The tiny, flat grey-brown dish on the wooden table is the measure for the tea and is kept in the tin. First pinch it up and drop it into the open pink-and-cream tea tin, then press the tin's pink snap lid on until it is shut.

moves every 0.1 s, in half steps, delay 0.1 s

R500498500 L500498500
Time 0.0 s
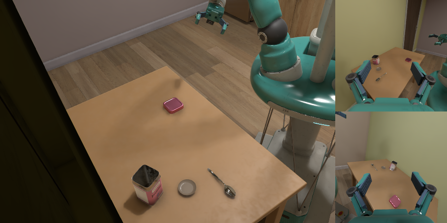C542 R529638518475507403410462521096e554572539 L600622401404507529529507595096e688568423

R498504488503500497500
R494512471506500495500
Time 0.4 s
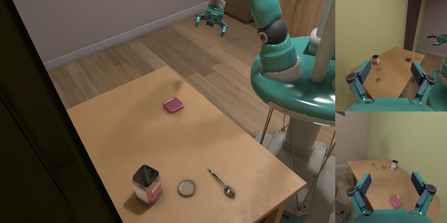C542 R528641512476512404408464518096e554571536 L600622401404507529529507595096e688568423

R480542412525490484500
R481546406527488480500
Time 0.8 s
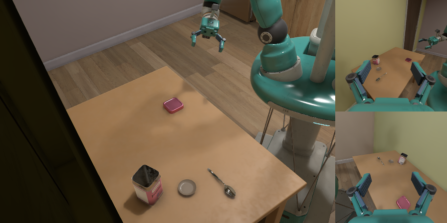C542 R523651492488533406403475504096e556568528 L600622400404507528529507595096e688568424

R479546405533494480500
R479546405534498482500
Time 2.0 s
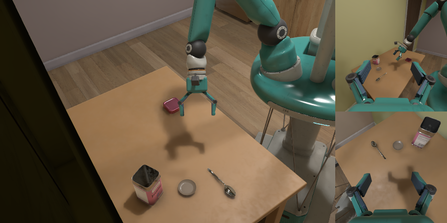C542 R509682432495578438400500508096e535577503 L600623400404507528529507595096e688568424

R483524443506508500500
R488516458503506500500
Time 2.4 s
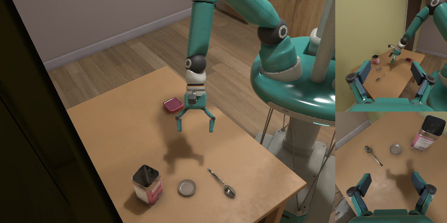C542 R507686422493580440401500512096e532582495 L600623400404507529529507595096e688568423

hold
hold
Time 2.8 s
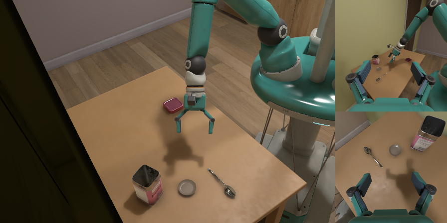C542 R506686422493580440401500513096e531582495 L600623400404507529529507595096e688568423

R501496502
R501494502
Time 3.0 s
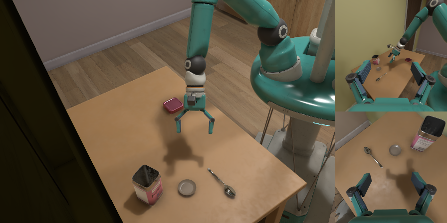C542 R506686422493580440401500513096e532582495 L600623400404507529529507595096e688568423

hold
hold
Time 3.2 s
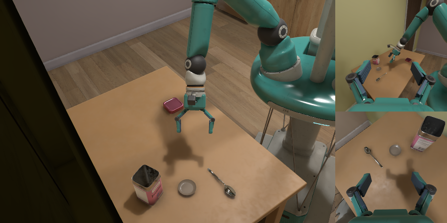C542 R507686422493580440401500513096e532582495 L600622400404507529529507595096e688568423

R499498498500500500483
R494508484
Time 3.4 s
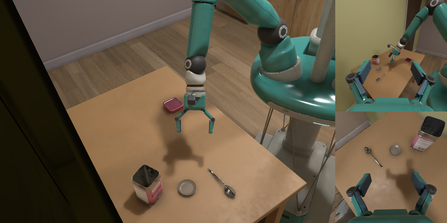C542 R506686422493580440401500513096e532582495 L600623400404507529529507595096e688568423

R490522464502498499500
R484540440
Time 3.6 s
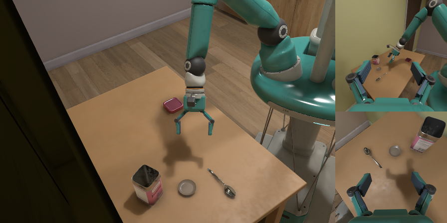C542 R506688419493580440401501512087e530584492 L600622401404507529529507595096e688568423

R476552426
R473562418
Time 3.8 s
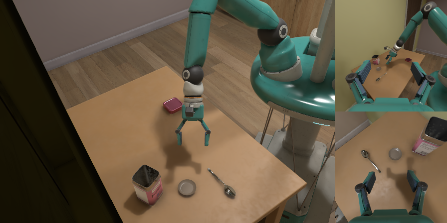C542 R503694411494580441401501512079e527590485 L600623400404507528529507595096e688568423

R474564420
R477560430
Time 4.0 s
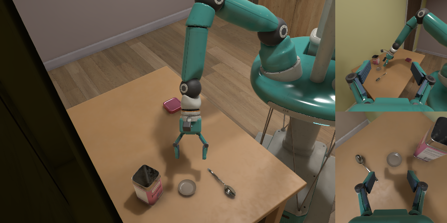C542 R500703400494580441401501512079e524598477 L600623400404507528529507595096e688568424

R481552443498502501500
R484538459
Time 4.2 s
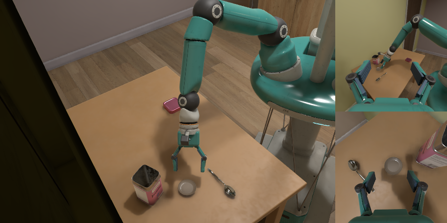C542 R499709395494580441401501512079e522605471 L600623400404507528529507595096e688568424

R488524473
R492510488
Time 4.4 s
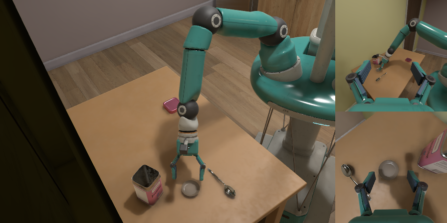C542 R498711393493580441401501512079e522609469 L600623400404507528529507595096e688568424

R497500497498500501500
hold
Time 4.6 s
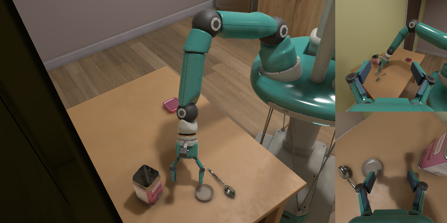C542 R497712392493580440401501512079e521610468 L600623400404507529529507595096e688568423

hold
R519496492501494502500
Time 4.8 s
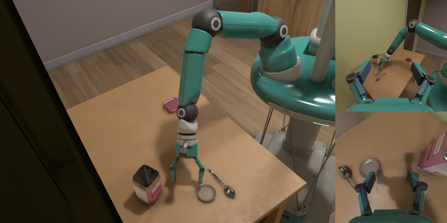C542 R497712392493580440401500512079e521610469 L600623400404507529529507595096e688568423

R540496485500490503500
R557496478498486501500
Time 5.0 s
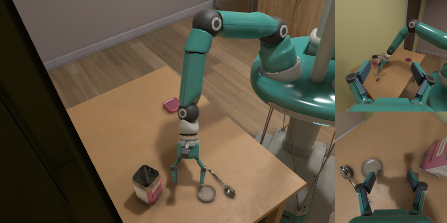C542 R501711391494580440400499509079e523609467 L600623400404507529529507595096e688568423

R563494478500486500500
R553494482
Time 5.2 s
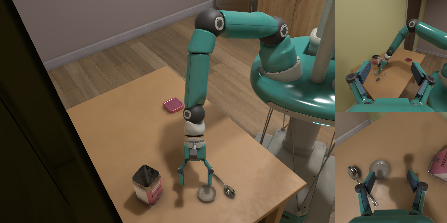C542 R508711388498580440400499503079e524608465 L600623400404507529529507595096e688568423

R538496486502496499500
R520496493
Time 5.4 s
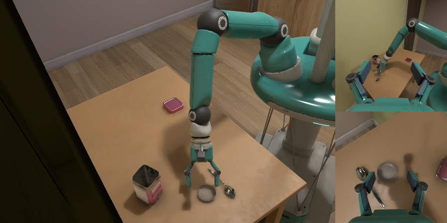C542 R512711386499580440400500502079e526607464 L600623400404507529529507595096e688568423

hold
hold
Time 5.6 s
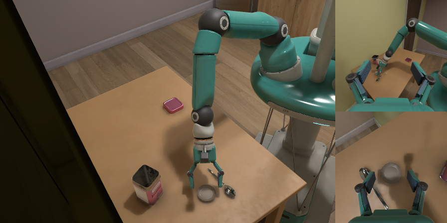C542 R513711386499580440400500502079e526607463 L600623400404507529529507595096e688568423

hold
R500512494
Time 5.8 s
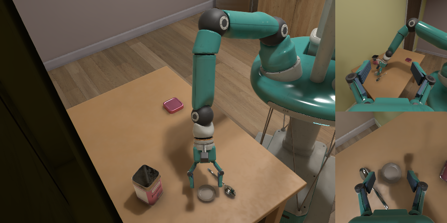C542 R513711386499580440400500501079e526607463 L600623400404507529529507595096e688568423

R501524489
R501526489
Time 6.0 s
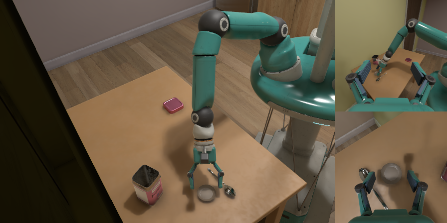C542 R513714385499580441400500501079e526610462 L600623400404507529529507595096e688568423

R499520493
R500510497
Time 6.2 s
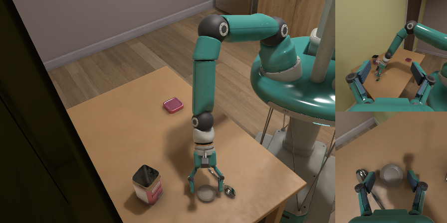C542 R513716384499580441400500501079e526612461 L600623400404507529529507595096e688568423

hold
hold
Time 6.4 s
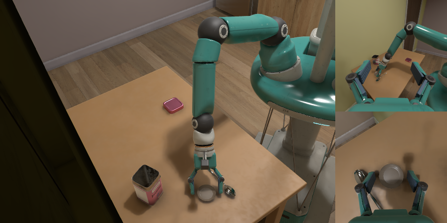C542 R513717384499580440400500501079e526612460 L600623400404507529529507595096e688568423

R500496500498500501478
hold
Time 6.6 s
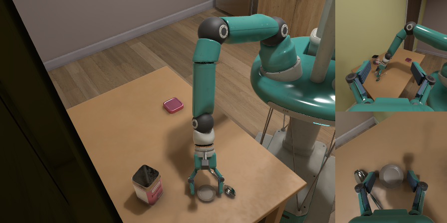C542 R513717384499580440400500501079e526612460 L600623400404507529529507595096e688568423

R501498502500500500500
R501498502
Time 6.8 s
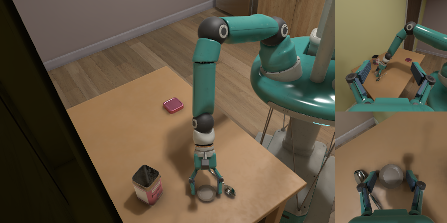C542 R513717384499580440400500501063e526612460 L600623400404507529529507595096e688568423

hold
hold
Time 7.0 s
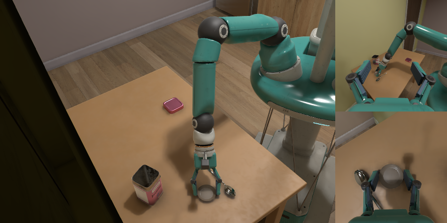C542 R513717384499580440400500501062e526612460 L600623400404507529529507595096e688568423

hold
hold
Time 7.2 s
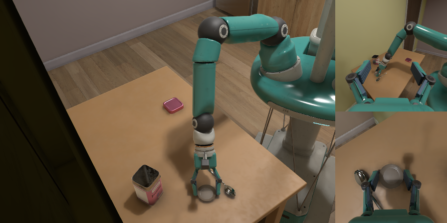C542 R513717384499580440400500501062e526612460 L600623400404507529529507595096e688568423

R497478500500504500500
R493458501500510500500
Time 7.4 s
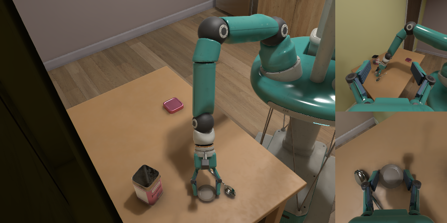C542 R513716384498580440400500502062e526611461 L600623400404507529529507595096e688568423

R486432502500518500500
R476418502500524500500
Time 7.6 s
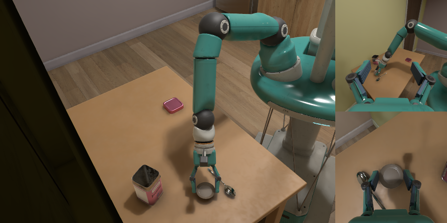C542 R511707384493580440401500511062e527606462 L600623400404507529529507595096e688568423

R464416501500530500500
R454422502500534500500
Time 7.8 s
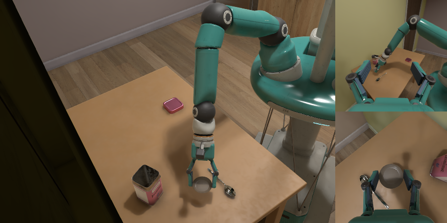C542 R508700384488580441402500519062e529601465 L600622400404507529529507595096e688568423

R446434504500534500500
R440444504500534500500
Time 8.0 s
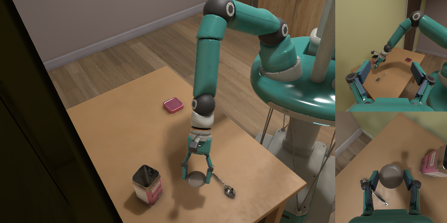C542 R502693385481580443405500532062e531597467 L600623400404507529529507595096e688568423

R437456503500534500500
R434462503500536500500
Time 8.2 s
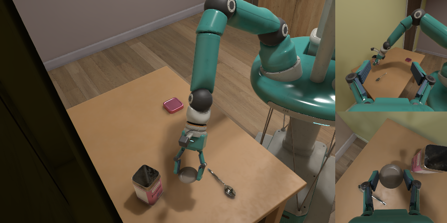C542 R496689385474580446410500543062e531596468 L600623400404507529529507595096e688568423

R433472504501536502500
R434478503501534502500
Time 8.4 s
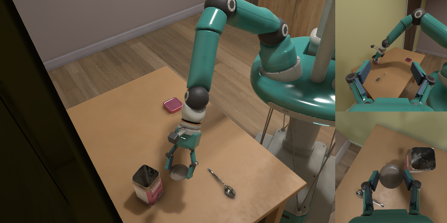C542 R489686385467580450417500555062e531596467 L600623400404507529529507595096e688568423

R442482502500528500500
R450486503498524501500
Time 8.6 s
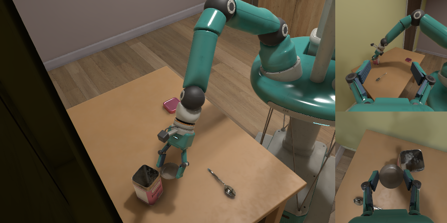C542 R482684386462580454423500564062e531597466 L600623400404507529529507595096e688568423

R464492504498518501500
R477494504500512500500
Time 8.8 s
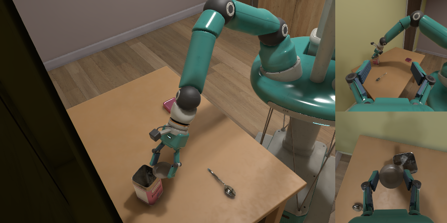C542 R478684386459580457428500569062e530599466 L600623400404507529529507595096e688568423

R488494502
R496496501
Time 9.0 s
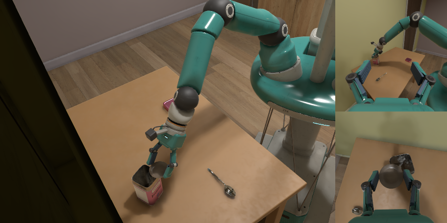C542 R477683386458580458429500571062e530599465 L600623400404507529529507595096e688568423

hold
hold
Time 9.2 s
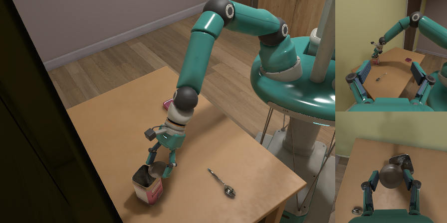C542 R476683386458580458429500571062e530599465 L600623400404507529529507595096e688568423

R483500501
R466502503
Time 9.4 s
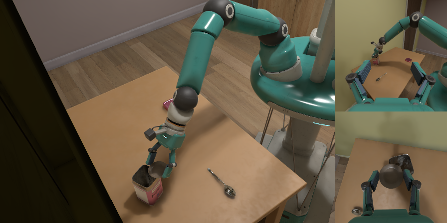C542 R475683386458580458429500571062e530600465 L600622400404507529529507595096e688568423

R454510502
R453516500
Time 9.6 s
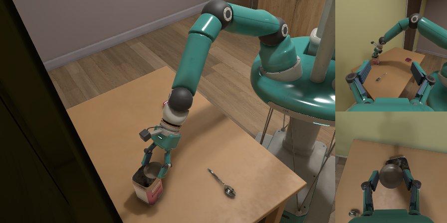C542 R470685386458580458429500571062e528603465 L600623400404507529529507595096e688568423

R464520501
R480518501500500503500
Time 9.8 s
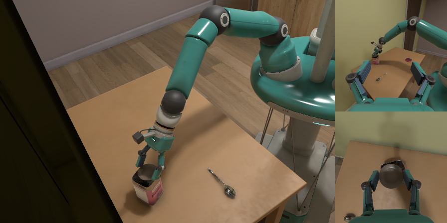C542 R466687386458580458429500571062e526607464 L600623400404507529529507595096e688568423

hold
R498500501
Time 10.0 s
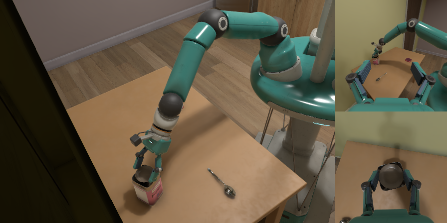C542 R465689386457580458429500571062e525608464 L600623400404507529529507595096e688568423

hold
hold
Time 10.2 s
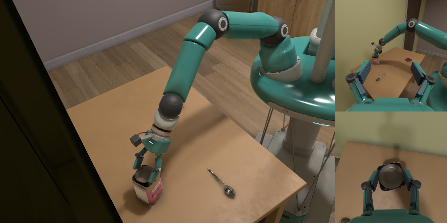C542 R465689386457580458429500571062e525608464 L600623400404507529529507595096e688568423

R501498502500502500516
hold
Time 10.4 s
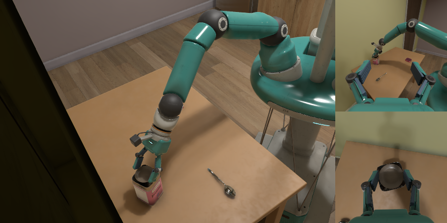C542 R465689386457580458430500571062e525608464 L600623400404507529529507595096e688568423

R503496500500500500500
R500496500
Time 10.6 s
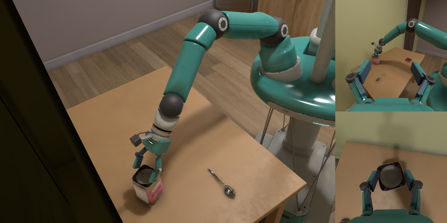C542 R465689386457580458430500571077e526608464 L600623400404507529529507595096e688568423

hold
hold
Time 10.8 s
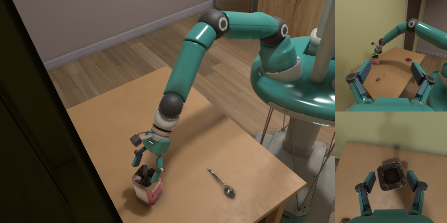C542 R465689386457580458430500571078e525608464 L600623400404507529529507595096e688568423

R501498502
hold
